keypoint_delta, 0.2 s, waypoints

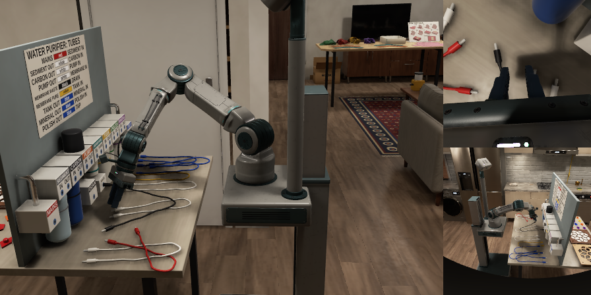R -405 691 1417, -37 89 -25, -58 -1 82, 24. Base. Camera 768, -1 33 94, 100 4 0

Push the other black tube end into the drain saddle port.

R506515471508500495502500490 B500500500
